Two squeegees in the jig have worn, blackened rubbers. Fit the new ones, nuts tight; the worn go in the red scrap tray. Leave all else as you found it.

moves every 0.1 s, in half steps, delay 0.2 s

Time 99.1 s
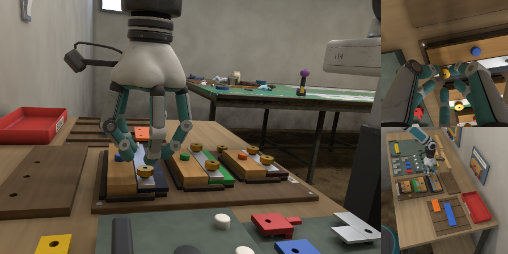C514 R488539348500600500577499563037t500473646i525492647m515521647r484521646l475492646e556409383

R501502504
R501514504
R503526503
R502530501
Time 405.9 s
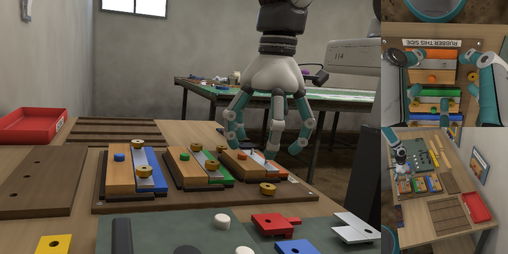C514 R537539370500600500442500419090t500442647i546485647m529540647r470541647l453485647e578386393

R500500490500470500500t500510500i488503500m493490500r507490500l512504500
R502498489498468500500t500511500i489503500m493490500r507490500l512504500
R502498489498468500500t500511500i494502500r507491500l505502500
R500500490500470500500t500511499i494502499m496495499r504495499l505502499
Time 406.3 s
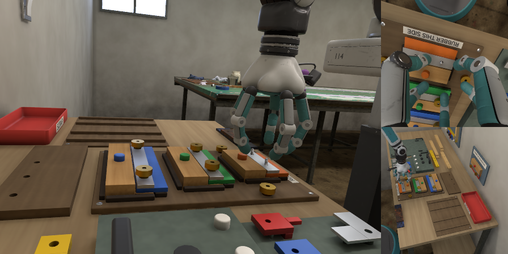C514 R537539367500600501463500407064t500454647i533489647m521529647r478530647l467489647e578387391

R500500490500470500500t500511499m497496499r503496499l504501499
R502498489500470500500t500511500l504501500
R502498489500470500500t500502499i495502498m496495498r504494498l505501498
R502500489500468500500t500499500i500500501m500499500r500499500l500500501
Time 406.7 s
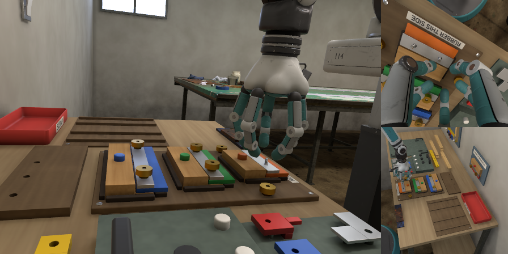C514 R536539364500600500483500402045t500466646i526491646m517523647r483523647l472491646e578387390

R502500489500468500500t500501500l500500501
R500498490500470500500t500504499i498501499m499498499r501498499l503501499
R500498492500470500500t500509497i490503495m494492496r506492496l510503495
R502500491500468500500t500501501i501500500m500501501r499501501l499500500
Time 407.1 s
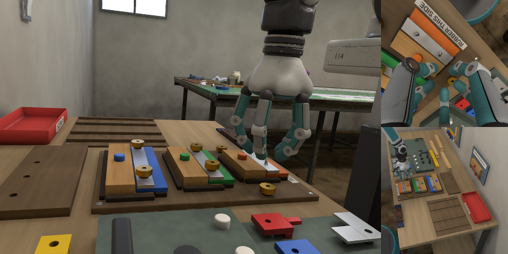C514 R536540362500600500506500400039t500469646i525492647m515521646r485520646l474492647e578388389

R502500489500468500500t500500501i499500500m499500500r501500500l501500500
R500500490500470500500t500498502i506498503m503505503r496505503l494498503
R500498490500470500500m502503501r498503501
R500498490498470500500i503499501r498503501l497499501
